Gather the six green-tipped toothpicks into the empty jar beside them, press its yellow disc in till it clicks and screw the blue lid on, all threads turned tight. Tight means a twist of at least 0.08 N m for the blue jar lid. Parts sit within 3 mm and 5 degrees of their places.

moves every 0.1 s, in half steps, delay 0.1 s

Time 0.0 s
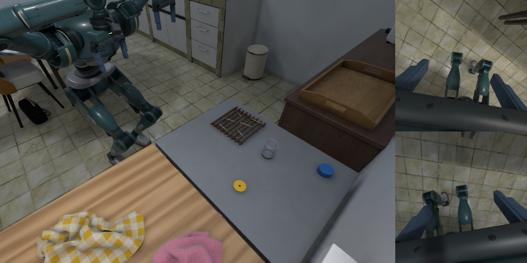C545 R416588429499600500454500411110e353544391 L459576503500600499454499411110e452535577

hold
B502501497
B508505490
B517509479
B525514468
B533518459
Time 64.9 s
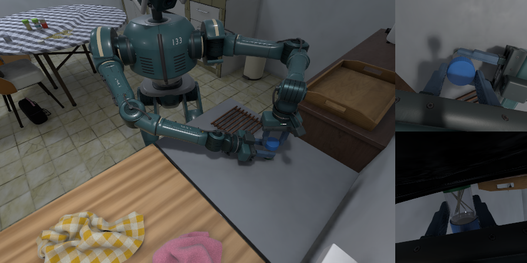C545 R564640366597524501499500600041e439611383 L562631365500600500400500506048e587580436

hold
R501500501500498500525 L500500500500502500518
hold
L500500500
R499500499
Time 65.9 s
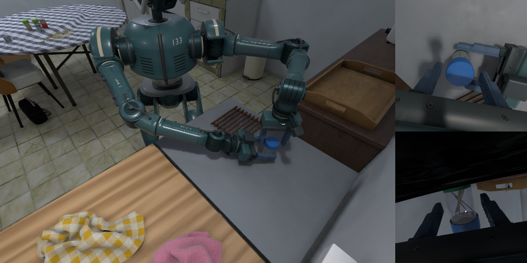C545 R563640366597524503497500600066e436610381 L562630365500600500400500507065e587580436

R419460496 L500416500
R411442499 L500402500e493462490
R426444500 L500418500
R448454499 L500440500
R476474499 L501470499
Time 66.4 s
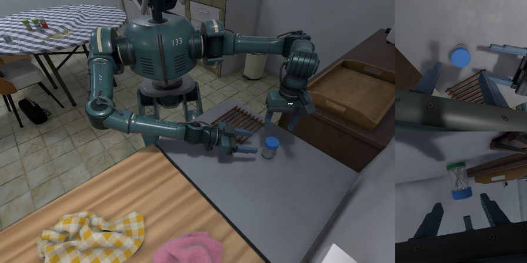C545 R543628365597524502498500600066e416596369 L562609365500600500400500507065e586572434

hold
R501500501 L500500500
hold
hold
hold
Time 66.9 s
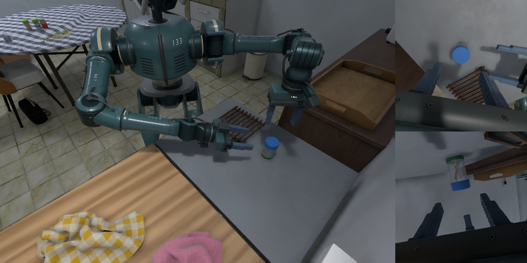C545 R541626365597524502498500600066e415595369 L562606365500600500400500507065e586572434

hold
hold
hold
hold
hold
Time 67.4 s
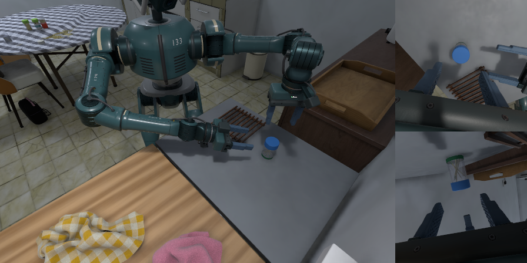C545 R541626365597524502498500600066e415595369 L562606365500600500400500507065e586572434

done
